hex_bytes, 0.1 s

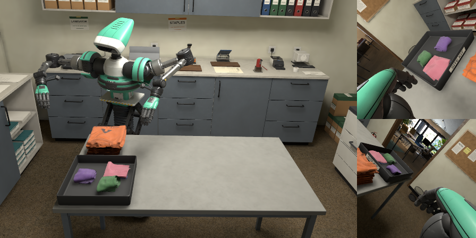R -791 784 1736, 12 95 -29, 38 -31 -87, 72, tips 15 4 124, 21 90 126, 4 90 126, -13 91 121, -27 91 109. L -154 779 1574, -3 100 -8, 40 8 91, 89, tips 14 5 125, 21 -99 126, 4 -98 125, -13 -99 122, -27 -98 106. Base. Camera 1012, 1 44 90, 100 -3 0

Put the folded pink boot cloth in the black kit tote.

7FF7EF7F180080080027F7FF7E88008008198008008188008008157FD80480D7FE7F685F7E97F980D81701B8068157FA8017EE7F98007E88008007EB8008007F27FA800800800
